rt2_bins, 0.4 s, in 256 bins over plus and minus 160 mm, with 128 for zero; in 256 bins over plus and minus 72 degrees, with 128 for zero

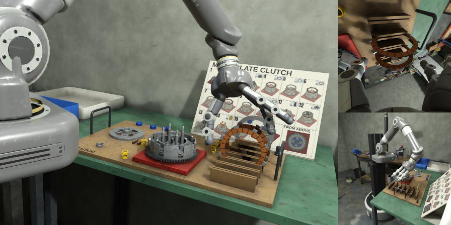R 586 -111 121, -20 -47 -86, 36 -85 38, 143, tips 0 -85 176, 30 125 157, 0 82 178, -30 125 157. Camera -69 -545 360, 66 71 -25, 74 -66 7

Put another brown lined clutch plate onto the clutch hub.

0 132 119 105 128 128 128 15 128 128 128 128 128 128 128 128 128 128 128 128
